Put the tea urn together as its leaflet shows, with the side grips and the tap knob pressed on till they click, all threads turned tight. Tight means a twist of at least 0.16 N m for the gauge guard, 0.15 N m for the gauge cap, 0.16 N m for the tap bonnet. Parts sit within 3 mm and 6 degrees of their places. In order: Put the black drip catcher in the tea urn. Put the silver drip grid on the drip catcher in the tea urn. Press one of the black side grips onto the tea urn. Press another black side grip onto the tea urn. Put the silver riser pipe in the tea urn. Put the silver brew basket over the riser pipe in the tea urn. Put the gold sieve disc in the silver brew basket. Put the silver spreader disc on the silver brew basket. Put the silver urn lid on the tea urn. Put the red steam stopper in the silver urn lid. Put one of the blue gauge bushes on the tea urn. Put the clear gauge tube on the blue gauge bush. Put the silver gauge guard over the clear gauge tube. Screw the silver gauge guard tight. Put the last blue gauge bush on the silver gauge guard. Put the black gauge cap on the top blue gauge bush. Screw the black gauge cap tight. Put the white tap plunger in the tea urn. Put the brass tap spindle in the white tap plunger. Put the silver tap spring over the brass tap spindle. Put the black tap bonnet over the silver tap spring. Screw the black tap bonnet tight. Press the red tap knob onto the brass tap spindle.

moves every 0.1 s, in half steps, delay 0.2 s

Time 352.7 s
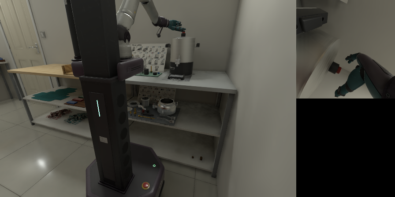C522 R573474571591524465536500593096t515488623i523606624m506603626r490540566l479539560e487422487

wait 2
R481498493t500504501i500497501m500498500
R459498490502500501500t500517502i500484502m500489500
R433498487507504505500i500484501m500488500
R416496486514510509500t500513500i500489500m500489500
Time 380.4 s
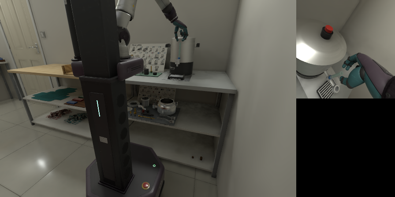C522 R561494536500600499600500507027t515526624i524568625m506568625r490540566l478539560e488411462

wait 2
R480494502t500494500i500505500m500506500
R458488504501498503500
R423478509501494503500
R396470512501492504500
R373466517501490504500
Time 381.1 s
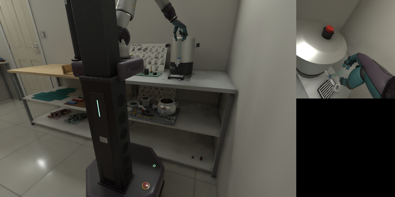C522 R559493537500600499600500507035t515522624i524572625m506572625r490540566l478539560e487411462

R364468520500490506500
R363478528500488506500
R363492539498488506500e479496493
R371514553498488506500
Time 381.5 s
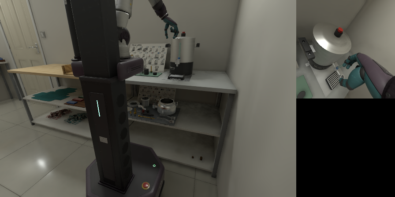C522 R540489539498600499599502512038t515520624i524573625m506574625r490540566l478539560e479408457

R380534564498488506500
R394556573500488506500
R408570580500488506500
R420582584500488506500
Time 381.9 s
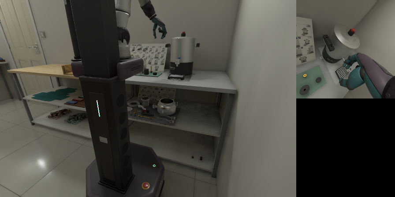C522 R518490547495600498598505519038t515520624i524573625m506574625r490540566l478539560e477408458

R429588588500488506500
R433592589500488506500
R434594587500490506500e521554603
R437592584501490504500e516558599
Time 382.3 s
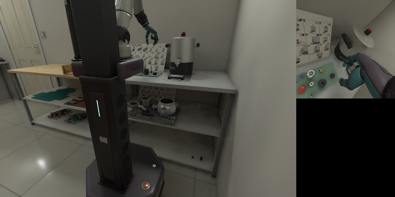C522 R504502561492600497596509525038t515520624i524573625m506574625r490540566l478539560e480412472

R445586574501492504500
R461572552501494503500
R477556528
R490534509
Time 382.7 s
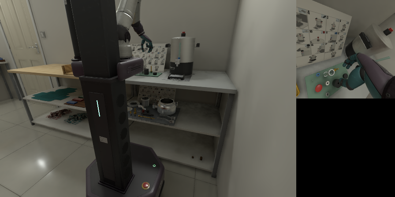C522 R494517575489599496594512531038t515520624i524573625m506574625r490540566l478539560e483421488

R497516501
hold
hold
hold
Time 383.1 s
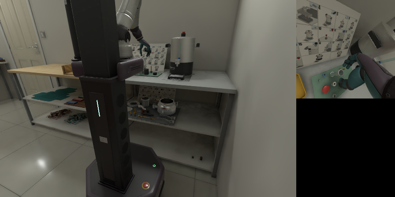C522 R491525579489599496594512532038t515520624i524573625m506574625r490540566l478539560e483425494

hold
hold
hold
hold
R503498497
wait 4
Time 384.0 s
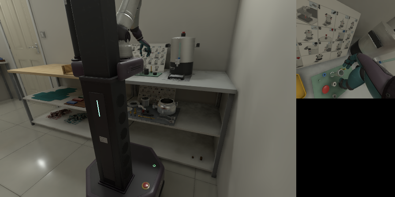C522 R491525579489599496594512532038t515520624i524573625m506574625r490540566l478539560e483425494

R501508498
R501518498
R501530496
R501536496t500505500i500495500m500496500
R501534496
R501526498t500505500i500495500m500496500
